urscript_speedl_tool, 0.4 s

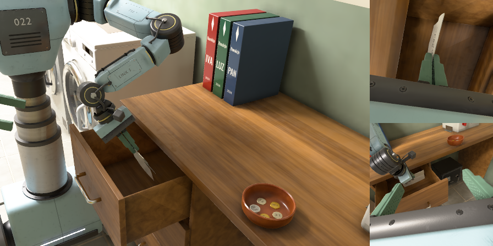R -371 398 688, 95 28 15, 17 -7 -98, 110. L -123 597 858, 56 83 -4, -73 47 -50, 2. Camera 1340, 3 50 86, 100 -6 0

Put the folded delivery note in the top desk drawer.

speedl(in_tool([0.000, 0.000, 0.000, 0.00, 0.00, 0.00]), a=5) # right
rq_move(0) # right
speedl(in_tool([-0.082, 0.021, 0.208, 0.05, -0.01, 0.02]), a=5) # left
rq_move(255) # left
